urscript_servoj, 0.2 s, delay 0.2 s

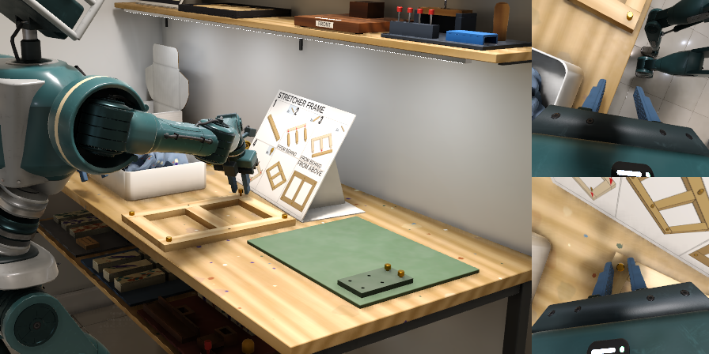R joints 73 -7 -79 41 -119 63 22, 638 69 840, 36 19 -91, 45 -89 0, 26. L joints 11 88 -24 125 -77 67 -60, 322 293 889, 0 -42 -91, -100 -1 0, 50. Torso joints 369. Base. Camera -669 -1429 1445, 66 70 -28, 73 -68 1
servoj([1.2811, -0.1147, -1.3849, 0.7127, -2.0765, 1.0967, 0.3884]) # right
rq_move(195) # right
servoj([0.1925, 1.5422, -0.4160, 2.1809, -1.3476, 1.1626, -1.0407]) # left
rq_move(140) # left
set_torso([0.369])
set_base([0.000, 0.000, 0.0000])

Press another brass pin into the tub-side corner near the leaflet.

servoj([1.3090, -0.1249, -1.3741, 0.7016, -2.0617, 1.1201, 0.3797]) # right
rq_move(237) # right
servoj([0.1931, 1.5410, -0.4158, 2.1806, -1.3486, 1.1639, -1.0400]) # left
